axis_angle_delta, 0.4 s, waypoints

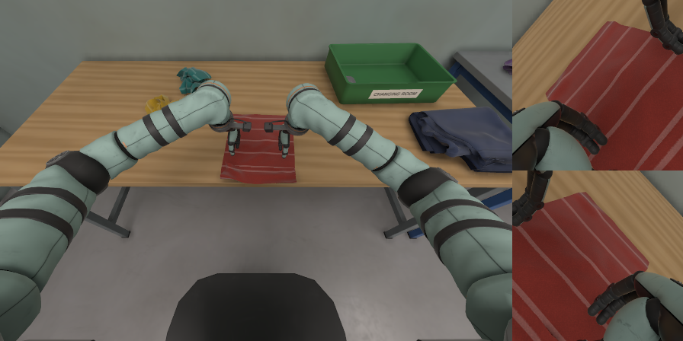R 524 -84 70, -31 5 -95, 95 2 -31, 28, tips 13 19 104, 18 60 105, 3 60 105. L 534 67 69, -32 -1 -95, -94 15 31, 28, tips 13 -19 104, 18 -60 105, 3 -60 105. Base. Head 0 48. Camera 148 0 535, 55 0 -84, 0 -100 0

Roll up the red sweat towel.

right position: -2.6 0.2 3.7; rotation: -0.08 -1.00 0.00 27.3; gripper: 2.8; thumb: 0.0 0.0 0.0; index: 0.0 0.0 0.0; middle: 0.0 0.1 0.0
left position: -2.6 0.2 3.7; rotation: -0.05 -1.00 -0.01 27.5; gripper: 2.9; thumb: 0.0 0.1 0.0; index: 0.0 0.0 0.0; middle: 0.0 0.0 -0.1
base: 0.0 0.0 0.0
head: -0.1 0.0
